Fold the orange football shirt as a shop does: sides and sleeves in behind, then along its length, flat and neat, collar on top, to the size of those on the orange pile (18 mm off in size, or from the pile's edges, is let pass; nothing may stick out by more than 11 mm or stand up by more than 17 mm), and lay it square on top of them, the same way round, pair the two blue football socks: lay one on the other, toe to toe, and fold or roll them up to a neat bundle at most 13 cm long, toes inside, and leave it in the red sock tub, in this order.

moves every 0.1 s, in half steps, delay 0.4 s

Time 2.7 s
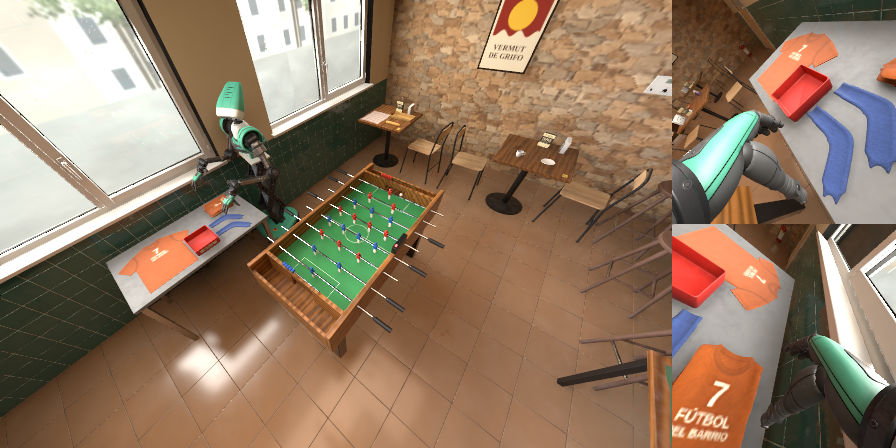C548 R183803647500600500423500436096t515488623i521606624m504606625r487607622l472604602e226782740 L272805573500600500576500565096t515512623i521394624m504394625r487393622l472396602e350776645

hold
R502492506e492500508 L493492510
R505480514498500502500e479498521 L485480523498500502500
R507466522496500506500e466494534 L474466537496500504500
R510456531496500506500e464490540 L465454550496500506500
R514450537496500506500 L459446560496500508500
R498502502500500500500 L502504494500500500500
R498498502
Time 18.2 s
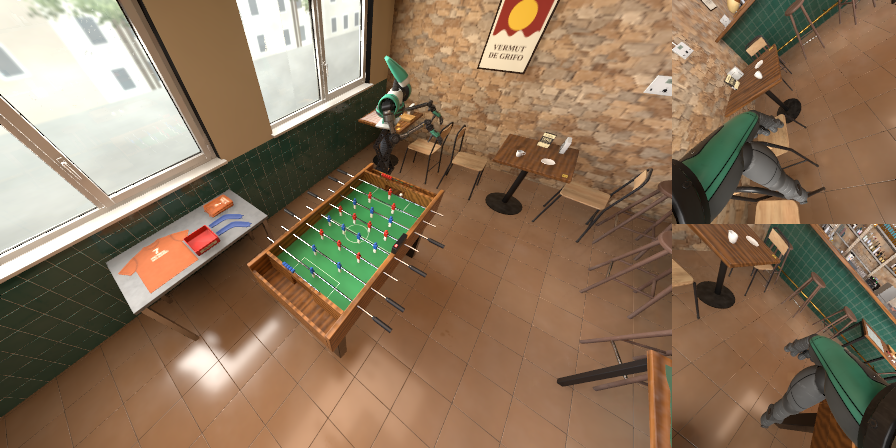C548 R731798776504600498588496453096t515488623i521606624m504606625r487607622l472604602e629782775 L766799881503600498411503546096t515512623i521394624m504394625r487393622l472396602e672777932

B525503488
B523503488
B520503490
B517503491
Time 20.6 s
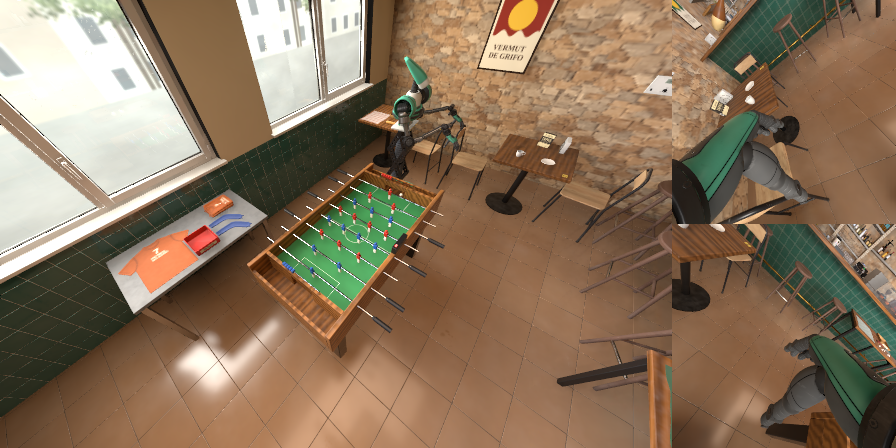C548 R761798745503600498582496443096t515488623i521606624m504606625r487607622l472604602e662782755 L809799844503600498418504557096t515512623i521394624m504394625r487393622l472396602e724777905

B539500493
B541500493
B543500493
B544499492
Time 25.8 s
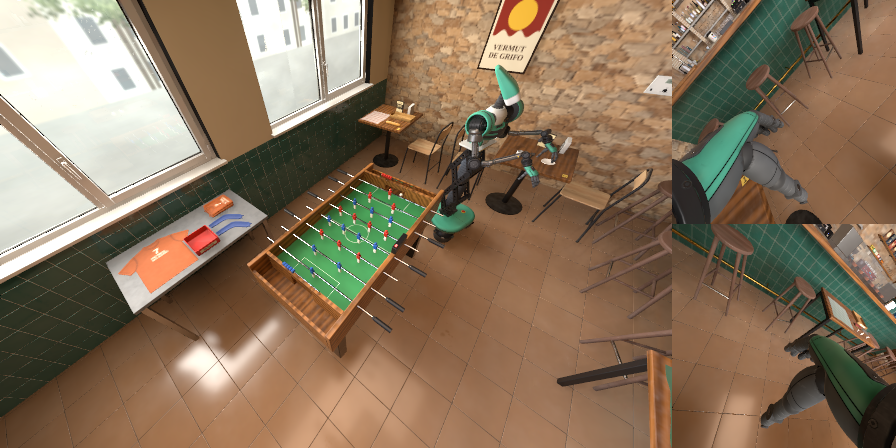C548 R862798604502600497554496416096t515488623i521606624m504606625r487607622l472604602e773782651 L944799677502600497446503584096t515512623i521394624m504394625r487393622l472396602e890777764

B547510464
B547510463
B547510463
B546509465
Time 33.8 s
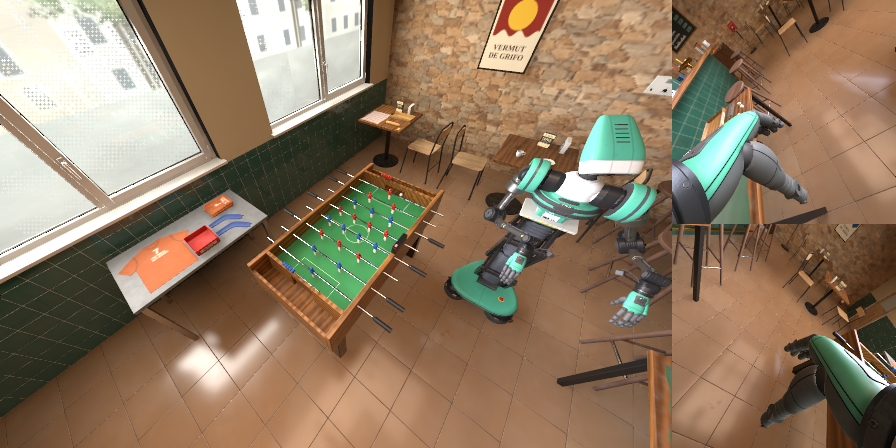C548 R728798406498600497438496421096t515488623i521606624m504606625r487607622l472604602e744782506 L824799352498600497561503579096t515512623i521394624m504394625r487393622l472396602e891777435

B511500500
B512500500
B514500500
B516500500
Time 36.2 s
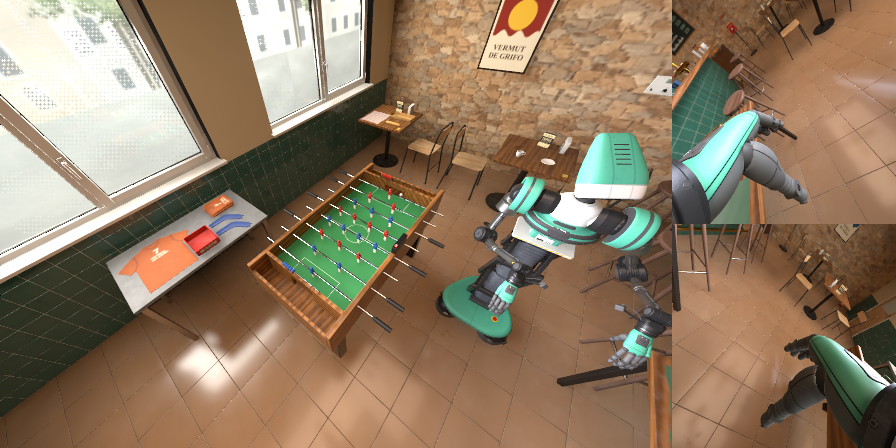C548 R692798361498600497438496422096t515488623i521606624m504606625r487607622l472604602e708782460 L789799308498600497562503579096t515512623i521394624m504394625r487393622l472396602e854777389

B543500499
B543500500
B544500500
B545500500
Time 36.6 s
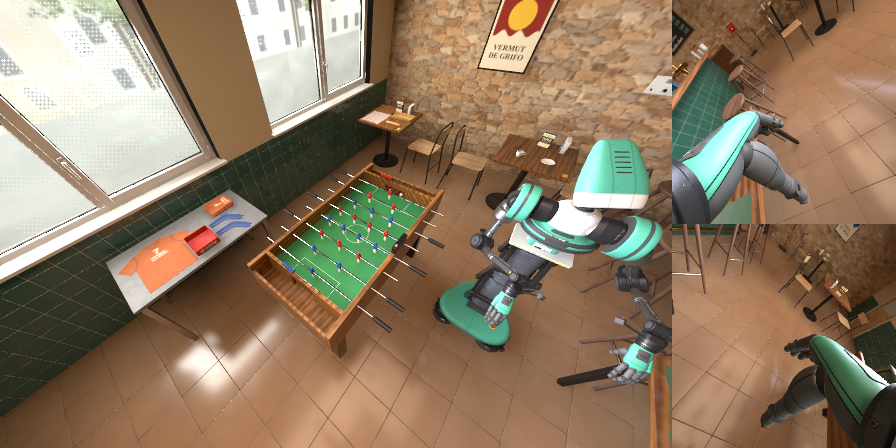C548 R681798348498600497438496422096t515488623i521606624m504606625r487607622l472604602e697782447 L778799294498600497562503579096t515512623i521394624m504394625r487393622l472396602e843777376

B546500500
B546500500
B547500499
B547500499
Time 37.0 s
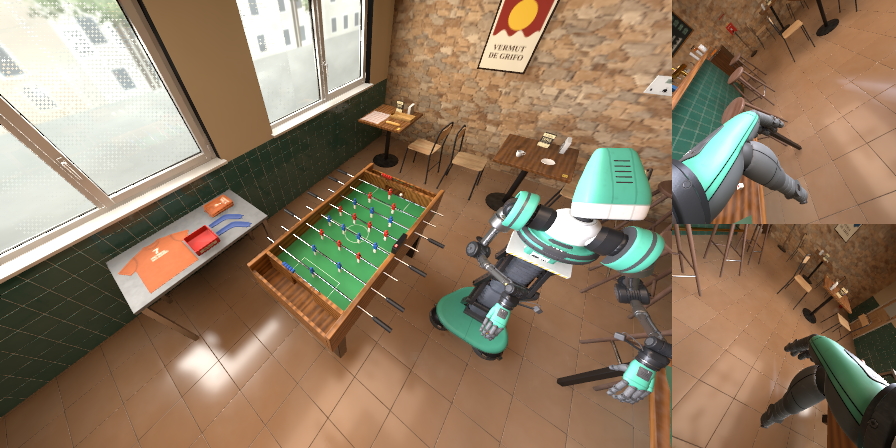C548 R670798333498600497438496422096t515488623i521606624m504606625r487607622l472604602e685782432 L766799280498600497562503579096t515512623i521394624m504394625r487393622l472396602e831777361

B548500500
B548500500
B549500500
B549500499
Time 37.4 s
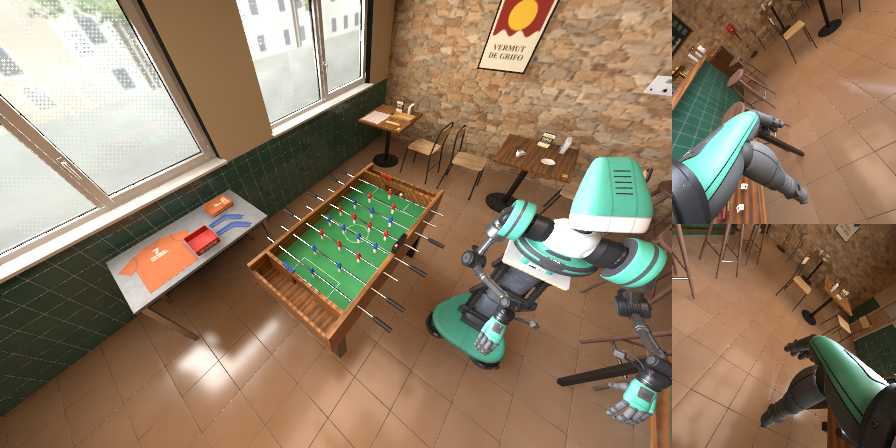C548 R657798318498600497438496422096t515488623i521606624m504606625r487607622l472604602e672782416 L753799264498600497562503578096t515512623i521394624m504394625r487393622l472396602e819777345

B549500500
B549500500
B549500500
B549500499
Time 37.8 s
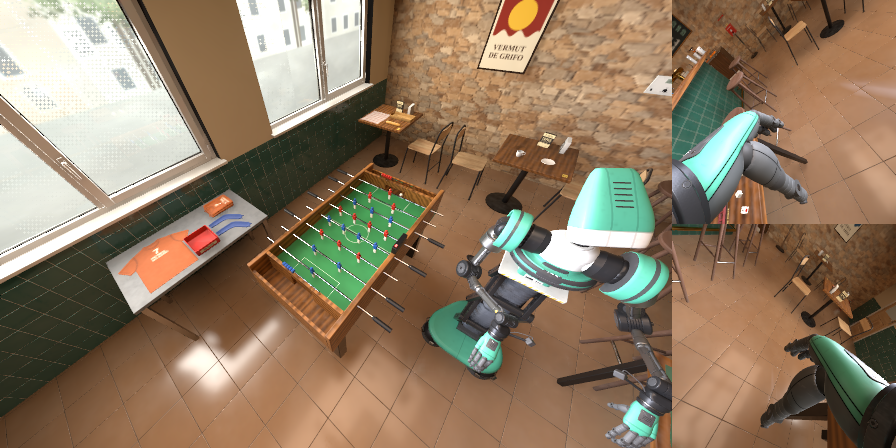C548 R646798304498600497438496422096t515488623i521606624m504606625r487607622l472604602e663782404 L742799250498600497562503578096t515512623i521394624m504394625r487393622l472396602e809777333

B549500499
B550500500
B550500500
B549500500
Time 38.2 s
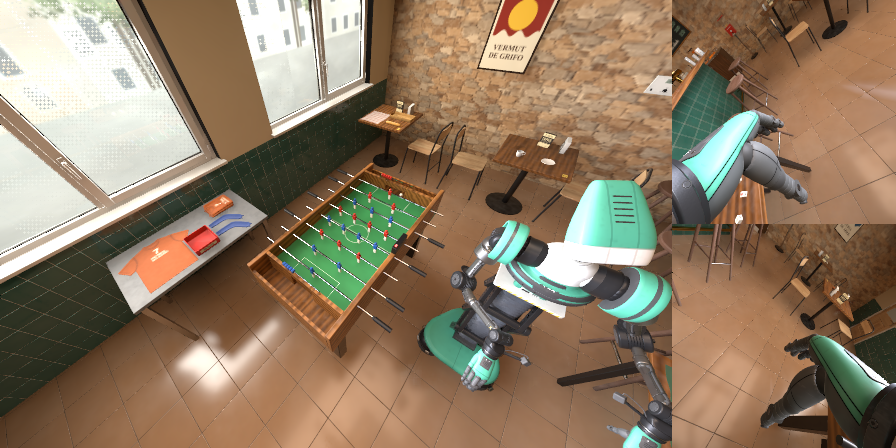C548 R631798285498600497438496422096t515488623i521606624m504606625r487607622l472604602e646782384 L727799231498600497562503578096t515512623i521394624m504394625r487393622l472396602e792777312

B548500499
B548500499
B548500500
B548500500
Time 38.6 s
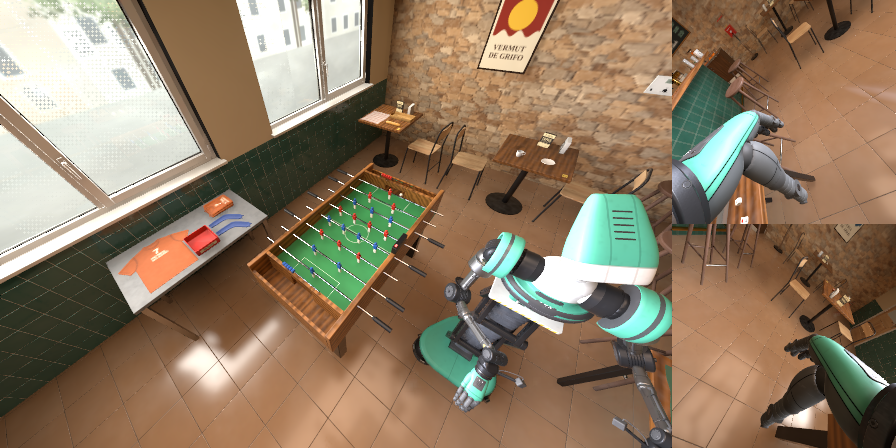C548 R617798269498600497438496422096t515488623i521606624m504606625r487607622l472604602e633782367 L713799215498600497562503578096t515512623i521394624m504394625r487393622l472396602e779777295

B548500500
B547500499
B546500500
B545500500
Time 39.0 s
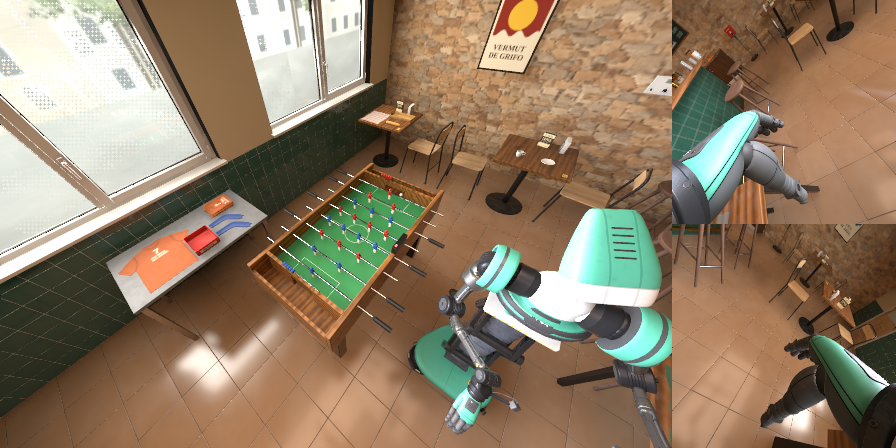C548 R604798253498600497438496422096t515488623i521606624m504606625r487607622l472604602e620782351 L700799199498600497562503578096t515512623i521394624m504394625r487393622l472396602e766777279

B545500500
B544500499
B543500500
B542500500
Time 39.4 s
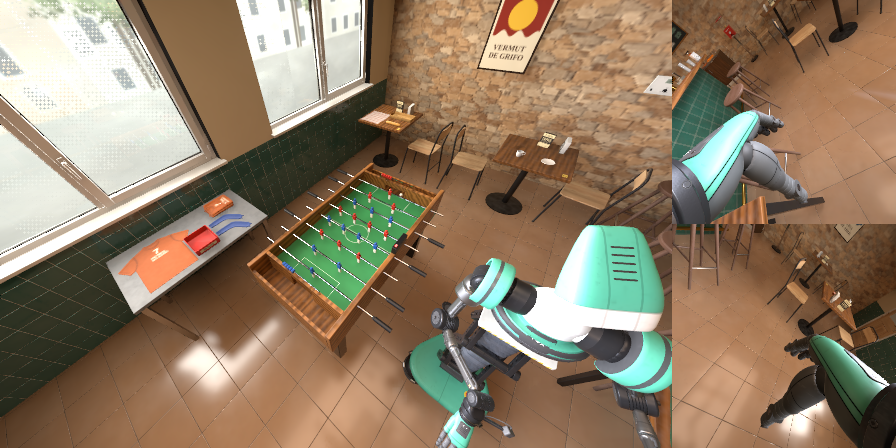C548 R591798237498600497438496422096t515488623i521606624m504606625r487607622l472604602e607782336 L687799183498600497562503578096t515512623i521394624m504394625r487393622l472396602e753777264

B542500500
B541500499
B540500500
B539500500
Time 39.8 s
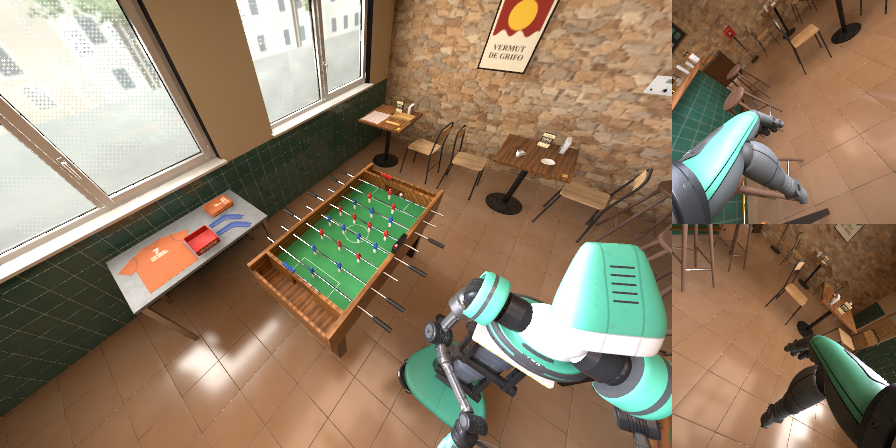C548 R579798223498600497437496422096t515488623i521606624m504606625r487607622l472604602e596782321 L675799168498600497562503578096t515512623i521394624m504394625r487393622l472396602e741777249

B537500500
B536500499
B535500499
B534500500
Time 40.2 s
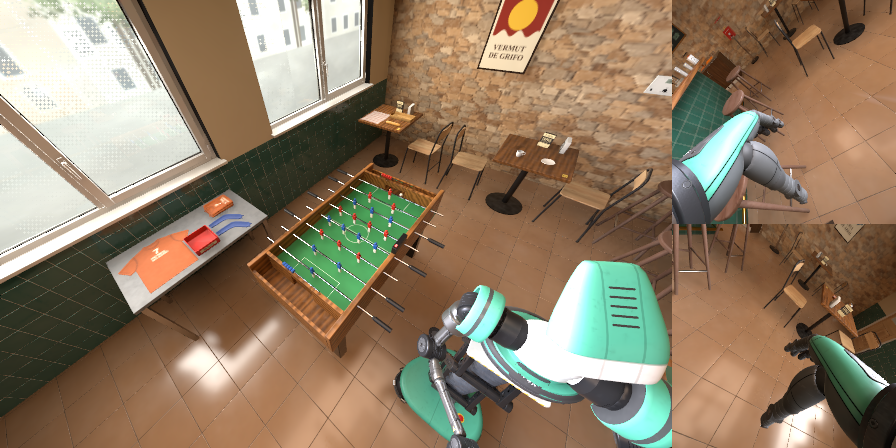C548 R568798209498600497437496422096t515488623i521606624m504606625r487607622l472604602e585782308 L664799155498600497562503578096t515512623i521394624m504394625r487393622l472396602e730777236

B533500500
B532500500
B531500500
B529500500
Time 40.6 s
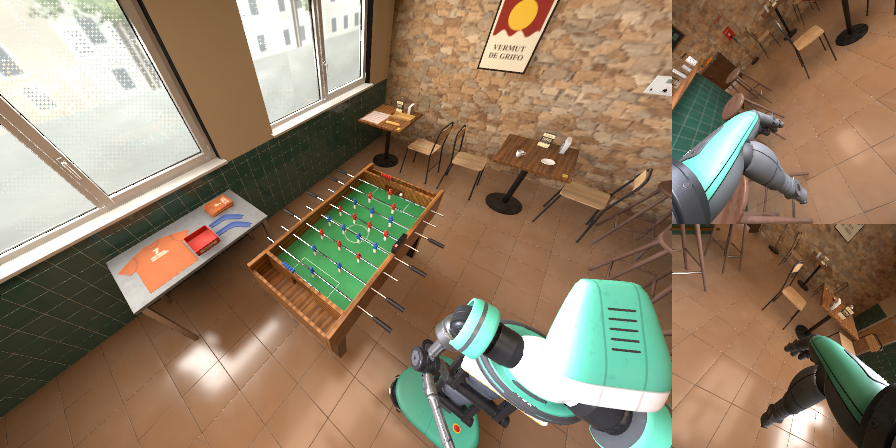C548 R558798197498600497437496422096t515488623i521606624m504606625r487607622l472604602e575782296 L654799143498600497563503578096t515512623i521394624m504394625r487393622l472396602e721777224

B527500500
B526500500
B525500500
B523500499
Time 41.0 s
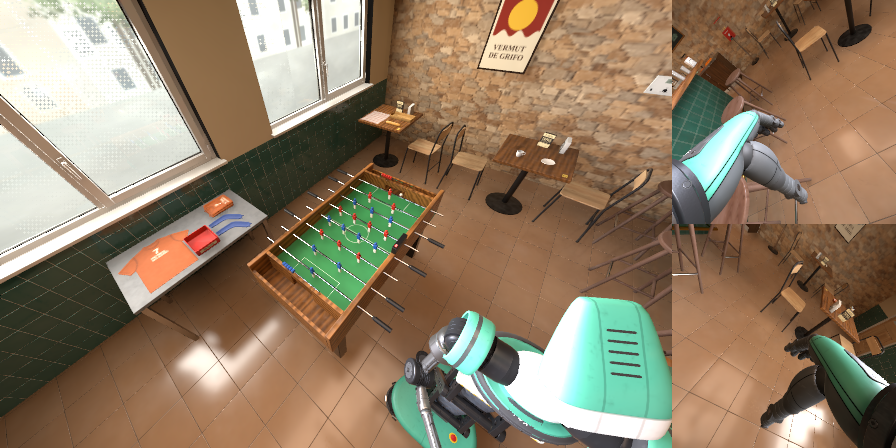C548 R550798187498600497437496422096t515488623i521606624m504606625r487607622l472604602e567782286 L646799132498600497562503578096t515512623i521394624m504394625r487393622l472396602e712777214

B521500499
B520500500
B519500500
B517500500
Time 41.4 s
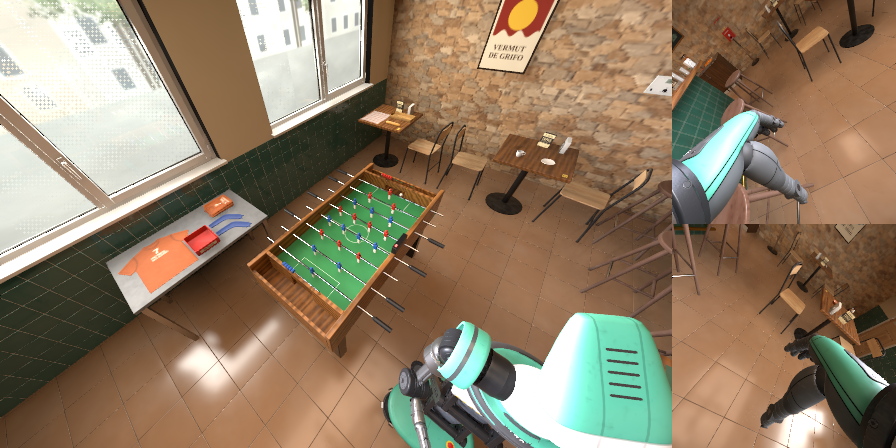C548 R543798178498600497437496422096t515488623i521606624m504606625r487607622l472604602e560782278 L639799124498600497563503578096t515512623i521394624m504394625r487393622l472396602e706777205

B516500500
B514500500
B512500500
B510500500
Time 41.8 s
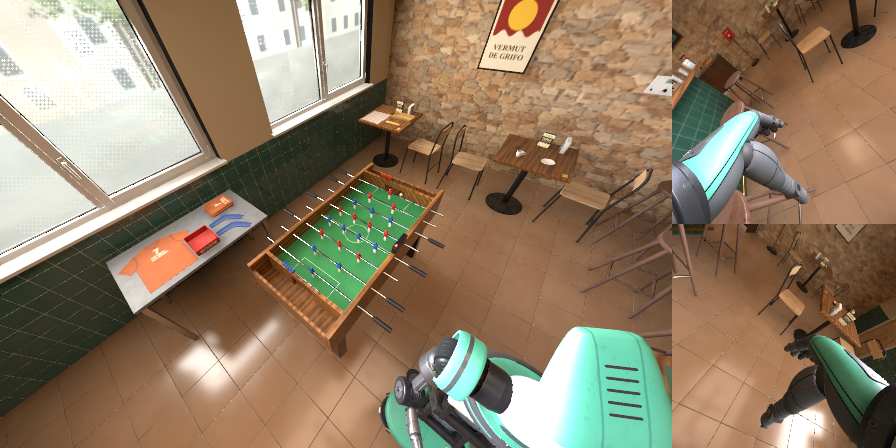C548 R537798172498600497437496422096t515488623i521606624m504606625r487607622l472604602e555782272 L633799117498600497563503578096t515512623i521394624m504394625r487393622l472396602e700777199

B509500500
B508500500
B506500500
B504500500
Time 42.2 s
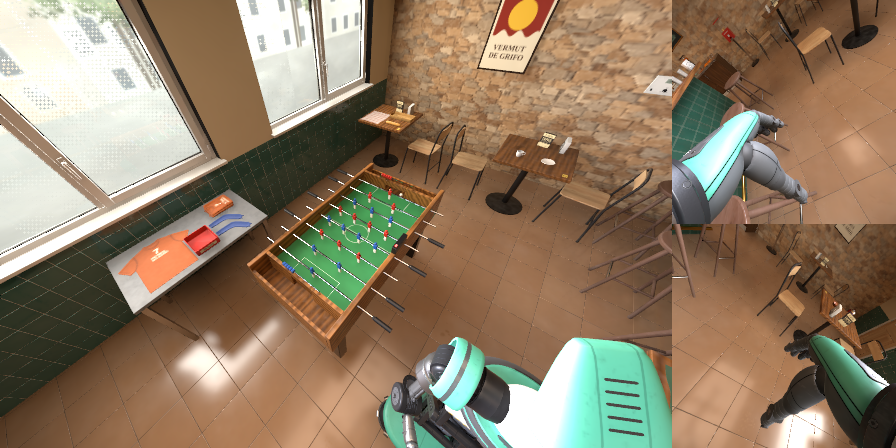C548 R534798168498600497437496422096t515488623i521606624m504606625r487607622l472604602e552782268 L630799113498600497563503578096t515512623i521394624m504394625r487393622l472396602e698777196

hold
hold
B502500498
B506500496
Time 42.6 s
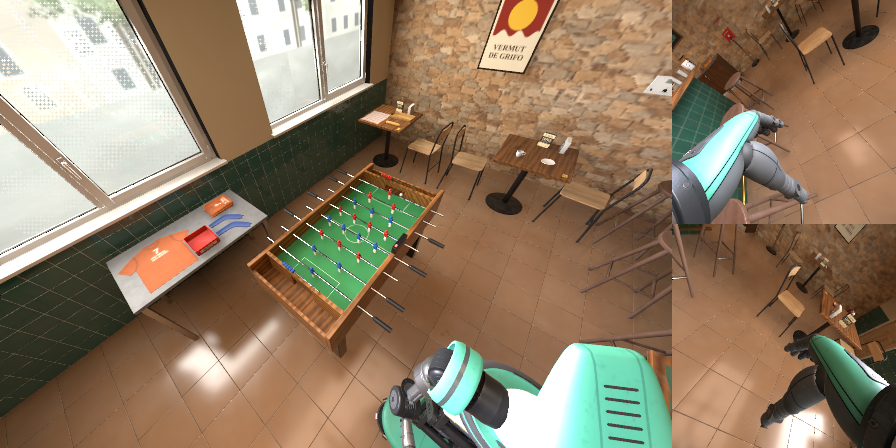C548 R532798165498600497437496422096t515488623i521606624m504606625r487607622l472604602e550782265 L627799110498600497563503578096t515512623i521394624m504394625r487393622l472396602e695777193

B509500493
B512500491
B515501489
B519501487
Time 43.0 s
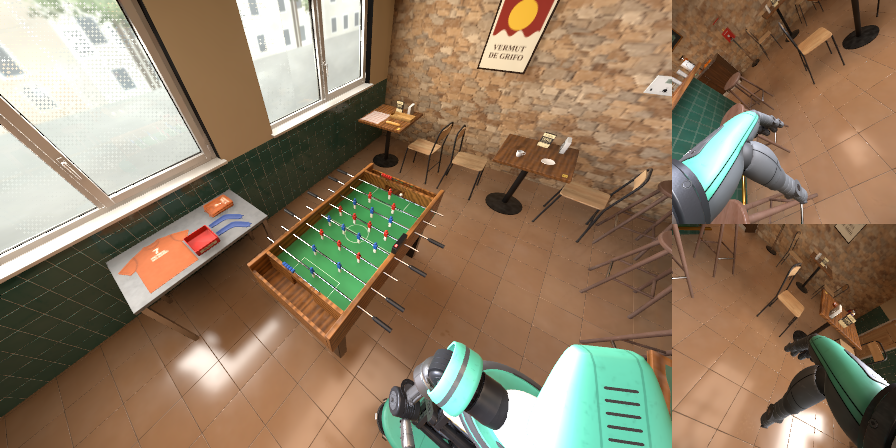C548 R531797165498600497437496423096t515488623i521606624m504606625r487607622l472604602e549782265 L627799110498600497563504578096t515512623i521394624m504394625r487393622l472396602e694777191

B522501484
B524500482
B526500480
B529501478
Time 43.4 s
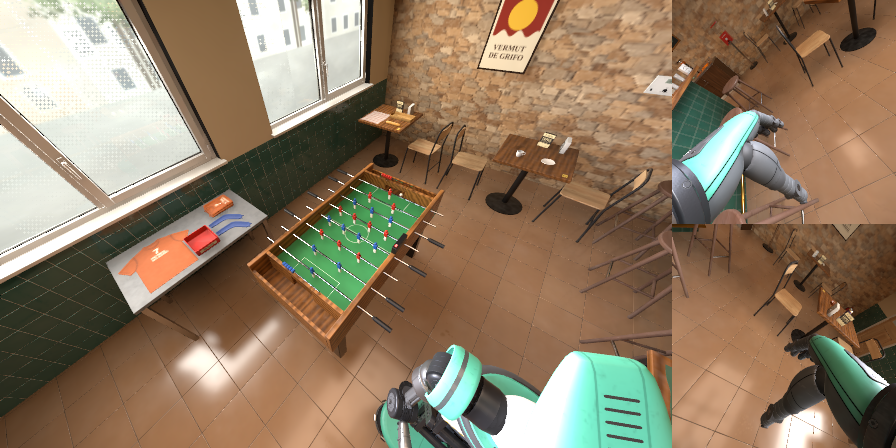C548 R525798163498600497435496424096t515488623i521606624m504606625r487607622l472604602e546782262 L619799105498600497565503576096t515512623i521394624m504394625r487393622l472396602e689777184

B533501476
B535501474
B537501472
B538501471
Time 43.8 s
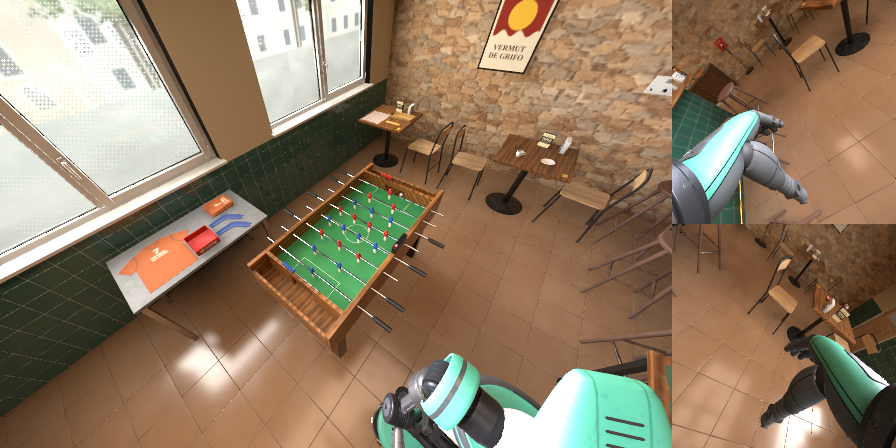C548 R514798160497600497431496428096t515488623i521606624m504606625r487607622l472604602e540782258 L605799097498600498569503572096t515512623i521394624m504394625r487393622l472396602e678777171

B540500470
B542500469
B544501467
B545501466
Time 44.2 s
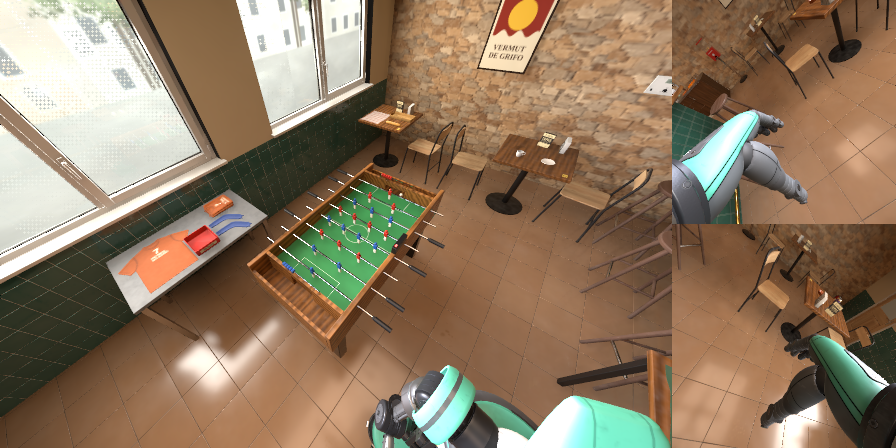C548 R498798157497600497425496434096t515488623i521606624m504606625r487607622l472604602e531782252 L583799087497600498575503566096t515512623i521394624m504394625r487393622l472396602e661777155

B546501466
B547501466
B547501465
B547500464
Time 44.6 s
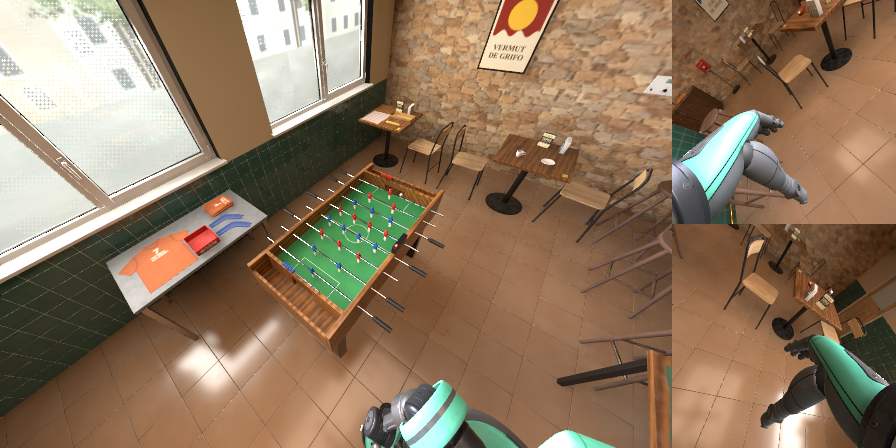C548 R478798155497600497419496441096t515488623i521606624m504606625r487607622l472604602e520782246 L556799077497600498581503559096t515512623i521394624m504394625r487393622l472396602e640777137

B548500464
B548500465
B547501465
B546501465
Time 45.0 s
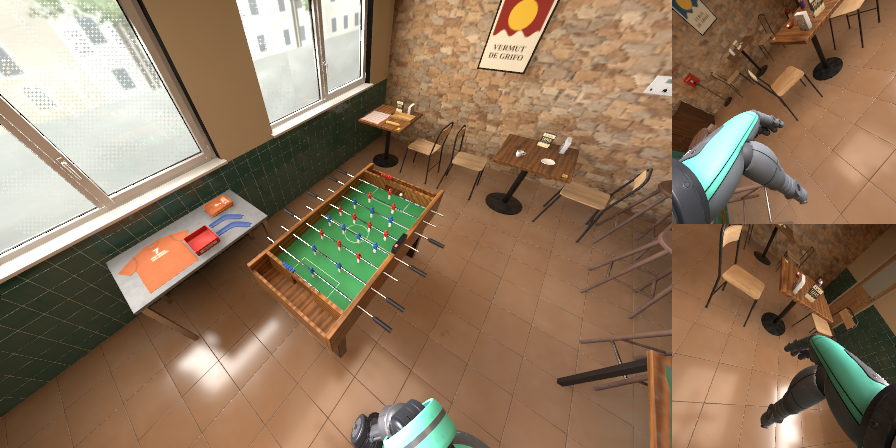C548 R457798154497600498413496450096t515488623i521606624m504606625r487607622l472604602e508782241 L526799069497600498586503550096t515512623i521394624m504394625r487393622l472396602e616777119

B546501466
B545500467
B544500467
B542501468
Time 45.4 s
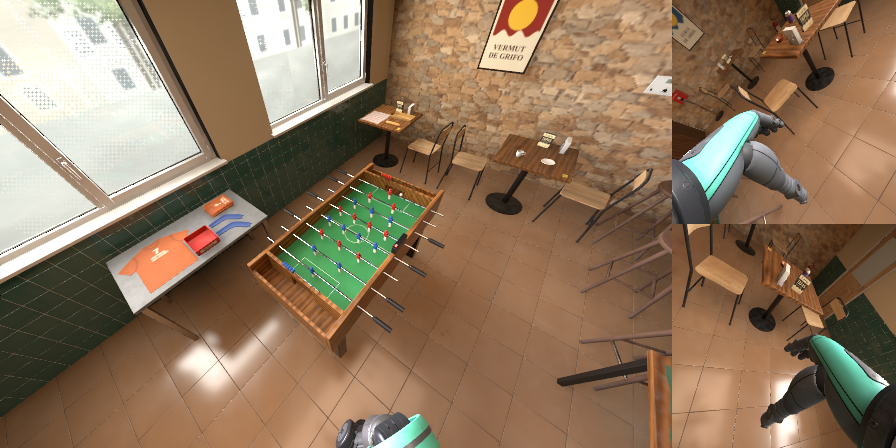C548 R437798156497600498409496458096t515488623i521606624m504606625r487607622l472604602e498782238 L498799065497600499591503542096t515512623i521394624m504394625r487393622l472396602e596777108

B541501470
B539501471
B537501473
B534501474
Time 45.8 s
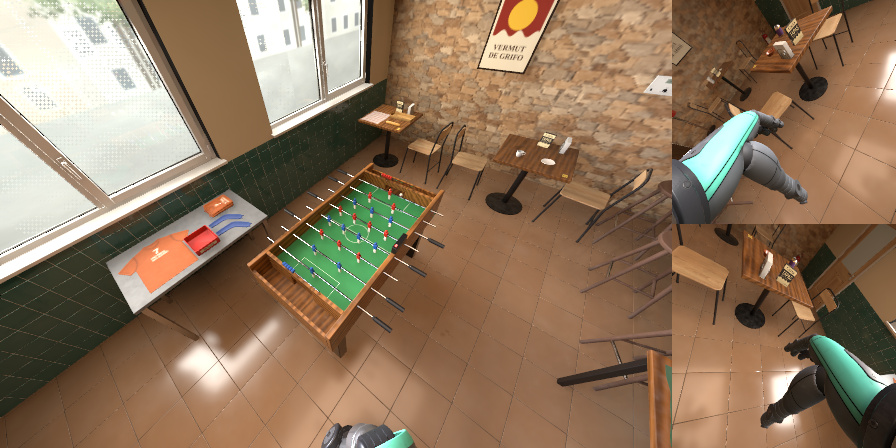C548 R414798161496600499405496469096t515488623i521606624m504606625r487607622l472604602e482782235 L465799063497600499595503532096t515512623i521394624m504394625r487393622l472396602e563777094

B532500476
B530500478
B527501480
B524501482
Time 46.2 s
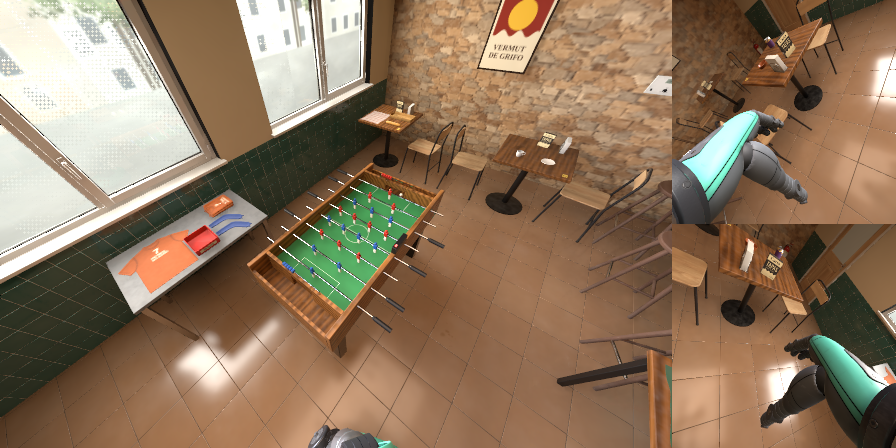C548 R399798165496600499403496476096t515488623i521606624m504606625r487607622l472604602e474782234 L442799064497600499597503524096t515512623i521394624m504394625r487393622l472396602e546777088

B521501484
B519501486
B515501488
B512500491
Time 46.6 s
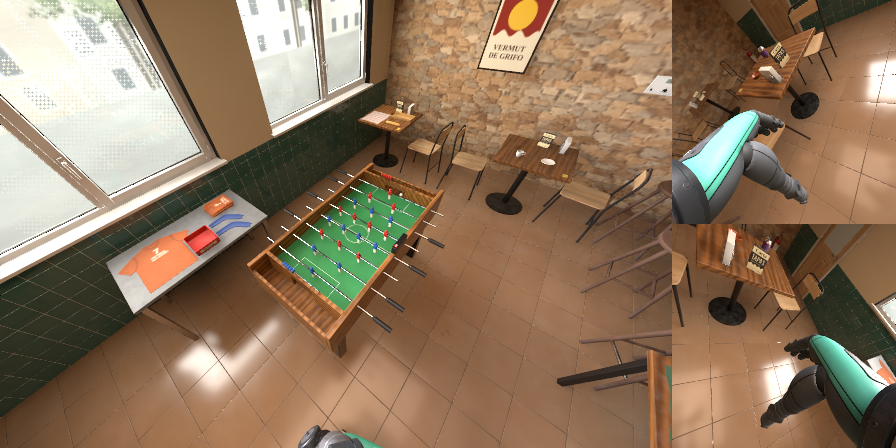C548 R385798170496600499402496483096t515488623i521606624m504606625r487607622l472604602e465782234 L422799066497600499598503518096t515512623i521394624m504394625r487393622l472396602e527777084

B509500494
B506500496
hold
hold
